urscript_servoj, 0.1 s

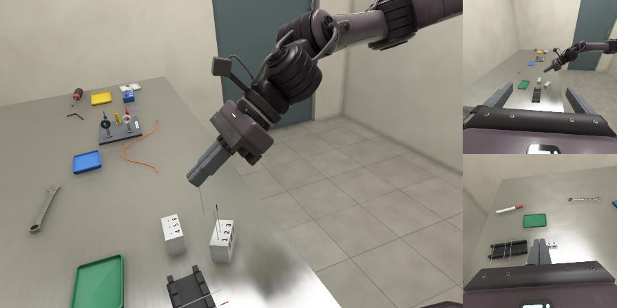R joints 69 6 -76 74 -37 -36 -92, 632 184 142, 62 49 -62, 62 -79 0, 0. L joints 92 129 -86 106 -38 63 -125, 356 494 322, 71 -66 -24, -69 -71 -11, 110. Torso joints 690. Camera 430 529 397, 33 -81 -49, -94 -33 -9
servoj([1.2107, 0.0973, -1.3199, 1.2946, -0.6489, -0.6333, -1.6107]) # right
rq_move(254) # right
servoj([1.6116, 2.2583, -1.5014, 1.8418, -0.6575, 1.0998, -2.1858]) # left
rq_move(0) # left
set_torso([0.690])

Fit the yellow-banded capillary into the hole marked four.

servoj([1.2417, 0.0024, -1.3335, 1.0957, -0.6051, -0.5464, -1.6717]) # right
rq_move(250) # right
servoj([1.6118, 2.2591, -1.5010, 1.8427, -0.6577, 1.1007, -2.1858]) # left
